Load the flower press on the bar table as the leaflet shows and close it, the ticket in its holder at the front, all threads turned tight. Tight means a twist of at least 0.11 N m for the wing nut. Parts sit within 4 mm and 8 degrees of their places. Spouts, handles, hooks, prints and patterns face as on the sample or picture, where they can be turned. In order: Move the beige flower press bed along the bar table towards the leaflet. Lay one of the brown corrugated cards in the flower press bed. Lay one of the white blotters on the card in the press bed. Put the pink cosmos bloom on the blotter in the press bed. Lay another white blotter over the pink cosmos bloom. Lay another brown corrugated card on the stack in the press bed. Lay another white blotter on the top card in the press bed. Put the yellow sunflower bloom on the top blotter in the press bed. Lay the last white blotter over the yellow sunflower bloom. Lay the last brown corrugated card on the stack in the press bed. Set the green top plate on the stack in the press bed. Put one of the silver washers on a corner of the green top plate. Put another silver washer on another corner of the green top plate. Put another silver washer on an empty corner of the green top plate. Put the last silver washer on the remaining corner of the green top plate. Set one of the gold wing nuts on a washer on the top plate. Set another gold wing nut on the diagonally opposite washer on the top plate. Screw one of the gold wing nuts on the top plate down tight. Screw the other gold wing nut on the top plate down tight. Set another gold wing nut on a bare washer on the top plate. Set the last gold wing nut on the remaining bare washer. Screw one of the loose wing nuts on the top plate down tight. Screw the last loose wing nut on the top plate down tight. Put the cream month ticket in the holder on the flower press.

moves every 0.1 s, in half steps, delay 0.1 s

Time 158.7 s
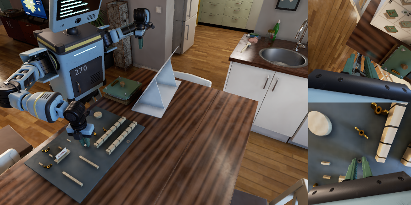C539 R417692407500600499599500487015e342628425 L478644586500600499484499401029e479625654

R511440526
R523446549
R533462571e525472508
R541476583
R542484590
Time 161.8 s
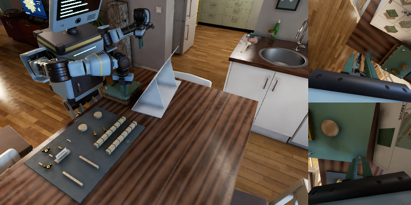C539 R457677492500600500599500487015e392614451 L478644586500600499484499401029e479625654

R500514500
R500516500500500500510
hold
R500502500
hold
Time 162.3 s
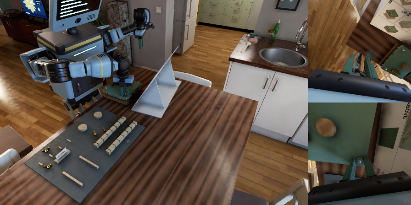C539 R457680492500600500599499487025e392615451 L478644586500600499484499401029e479625654

hold
hold
R500488500
R501472498
R501450492
R502440481
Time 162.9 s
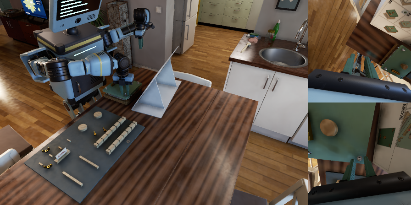C539 R457676491501600500599499487025e391614451 L478644586500600499484499401029e479625654

R503456458500492500500
R503482436500484500500
R506506415502480501500
R509518404500478500500
R508526399500478500500
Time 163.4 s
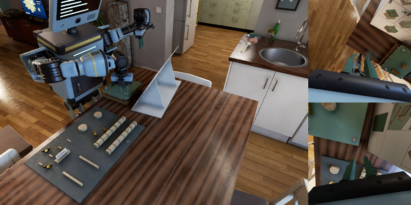C539 R458669475500600500600500499025e387612447 L478644586500600499484499401029e479625654

R508526399500478500500
R508528399498478499500
R508528399498478499500e494518489
R508528399500478500500
R508524399500478500500
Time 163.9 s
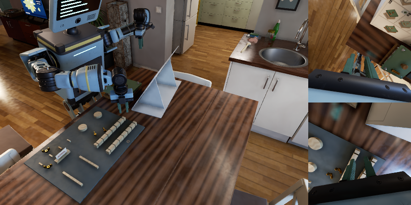C539 R460677447500600500598500520025e383620441 L478644586500600499484499401029e479625654

R508526399498478499500
R508526401498478499500
R508524410500480500500
R508520421500482500500
R507516442498486499500
